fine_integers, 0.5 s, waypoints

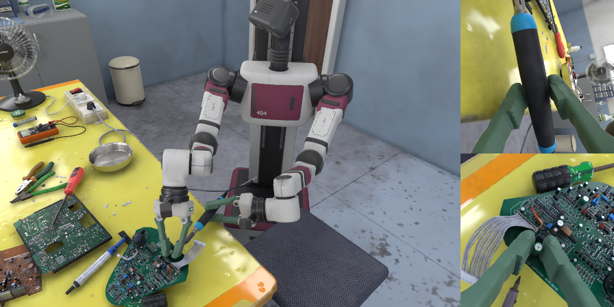R 703 -226 67, 55 2 -83, -14 -98 -12, 8. L 537 -160 41, -4 -98 -22, -8 -21 97, 24. Camera 1185 -17 703, -81 -11 -57, -13 99 -1
70348,-22569,6704,-29249,2636,-8807,818,53653,-16037,4083,17871,-1034,173,2363

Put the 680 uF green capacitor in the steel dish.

70386,-22685,7184,-29243,2719,-8636,450,53880,-16217,4052,17758,-1357,582,3
